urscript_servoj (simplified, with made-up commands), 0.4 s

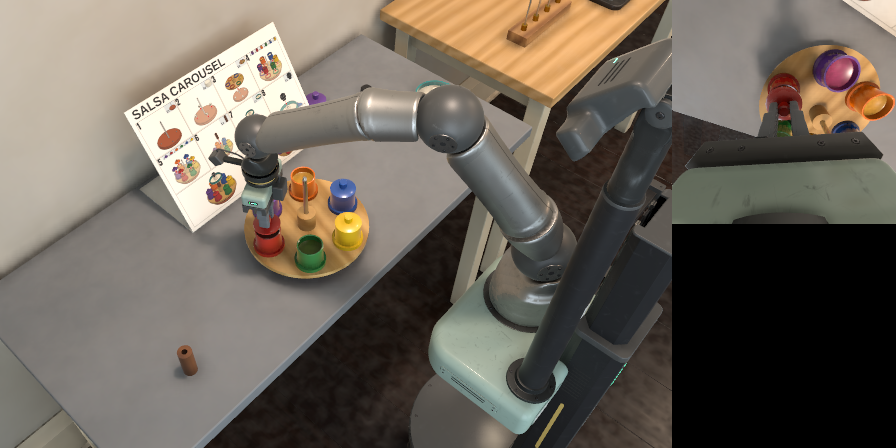R joints -45 29 -22 94 12 59 -10, 508 258 138, 0 0 -100, 48 -88 0, 17. Torso joints 468. Base. Camera -180 816 1203, 42 -47 -78, -74 -67 0
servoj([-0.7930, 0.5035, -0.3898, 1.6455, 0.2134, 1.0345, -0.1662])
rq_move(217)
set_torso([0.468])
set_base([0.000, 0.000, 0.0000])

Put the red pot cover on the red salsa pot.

servoj([-0.7860, 0.5241, -0.3799, 1.6678, 0.2226, 0.9911, -0.1730])
rq_move(255)
